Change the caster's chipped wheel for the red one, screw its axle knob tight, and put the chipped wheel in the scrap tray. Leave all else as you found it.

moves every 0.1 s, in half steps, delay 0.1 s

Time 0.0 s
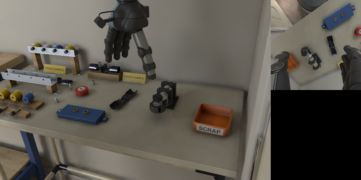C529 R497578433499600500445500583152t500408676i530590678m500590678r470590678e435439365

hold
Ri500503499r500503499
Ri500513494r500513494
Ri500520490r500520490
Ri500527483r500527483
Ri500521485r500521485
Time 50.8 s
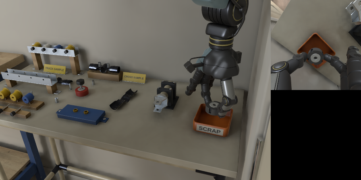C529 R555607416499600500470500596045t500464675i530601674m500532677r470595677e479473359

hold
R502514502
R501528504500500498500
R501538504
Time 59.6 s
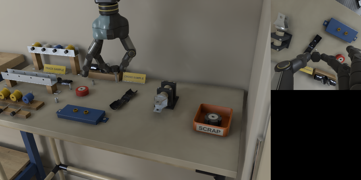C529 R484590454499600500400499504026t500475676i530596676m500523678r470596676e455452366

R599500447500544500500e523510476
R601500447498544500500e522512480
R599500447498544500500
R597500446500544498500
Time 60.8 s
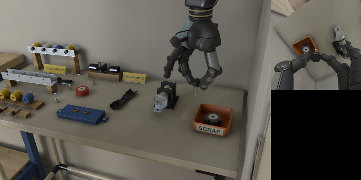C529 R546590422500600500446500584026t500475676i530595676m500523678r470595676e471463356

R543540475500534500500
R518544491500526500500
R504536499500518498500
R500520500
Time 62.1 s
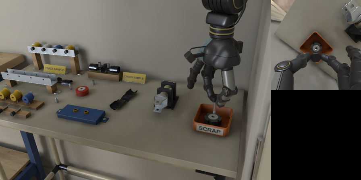C529 R556601416500600500471500596026t500475676i530595676m500523678r470595676e477470358

R496510501
R496512499
R498512500
R500512500
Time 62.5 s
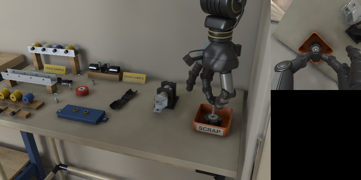C529 R555603417500600500471500596026t500475676i530595676m500523678r470595676e477470359

R500510500
R500512500
R500512500
R500512500498500500500
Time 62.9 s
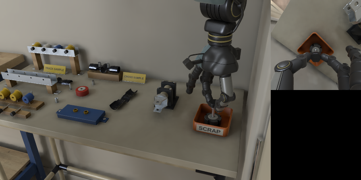C529 R555606417500600500471500596026t500475676i530595676m500523678r470595676e478472359

R500510500
R500510500
R500512498
R500512498
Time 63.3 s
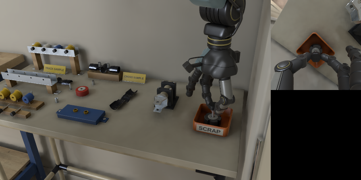C529 R555608417500600500471500596026t500475676i530595676m500523678r470595676e479473360

R498510500
hold
R500500500
hold
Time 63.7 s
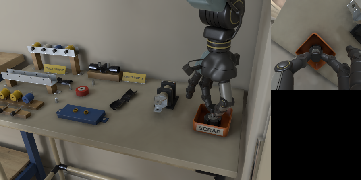C529 R555610417500600500471501596026t500475676i530595676m500523678r470595676e479474360

hold
R500500500500496502500t500506498m500490497
R500500500500492502500t500500501m500499500
R500500500500490500500t500499500m500501500
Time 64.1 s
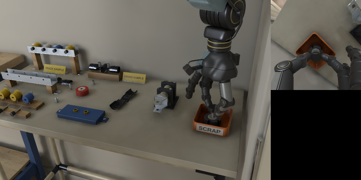C529 R555610417499600499469500595026t500474676i530595676m500524678r470595676e480474360

R498500500500492500500
R498496500t500499500m500501500
R500492500500498500500t500499500
R500488500t500495500i500502499m500505500r500502499
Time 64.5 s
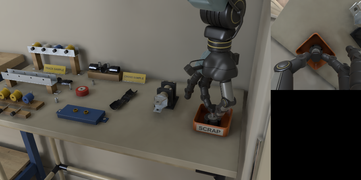C529 R555609416499600499465500594030t500473676i530595676m500526678r470595676e480474359

R500482502t500491500i500515492m500508500r500515492
R498466502t500489500i500517490m500511500r500517491
R491450506500498500500t500488500i500516490m500511500r500516490
R464452520500484500500t500490500i500514490m500509500r500516489
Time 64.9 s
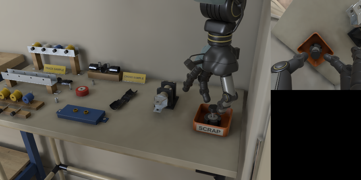C529 R555604417500600499465500594048t500464676i530609669m500535678r470609669e478472359

R435470535500470500500i500512490r500513490
R413488545500460500500i500508493
R401498551500458502500i500505496m500502500r500503497
R399502553500456502500r500504496
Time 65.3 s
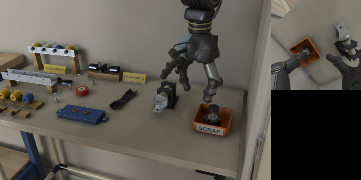C529 R541598424500600500445500584062t500456676i530623659m500542678r470621660e472465359

R399504553500456502500i500501499
R401502553500456500500r500505496
R399504553500456500500r500503497
R401504555502456502500r500503497e484486511
